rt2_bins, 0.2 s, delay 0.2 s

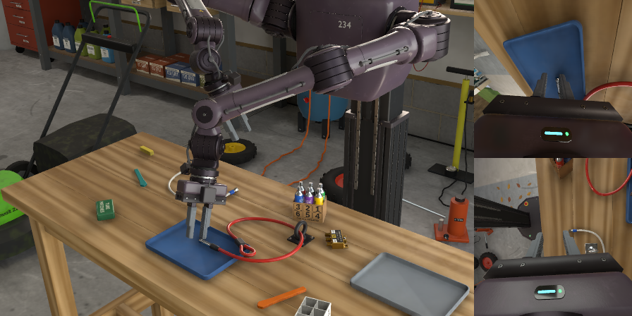R 364 -139 165, -16 38 -91, 98 -1 -17, 40. L 635 -44 26, 42 15 -89, -86 37 -34, 23. Base. Camera 1419 837 778, -66 -62 -43, -67 74 -5

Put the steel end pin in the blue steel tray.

0 128 128 128 128 128 128 163 127 128 132 128 128 128 200 128 128 128
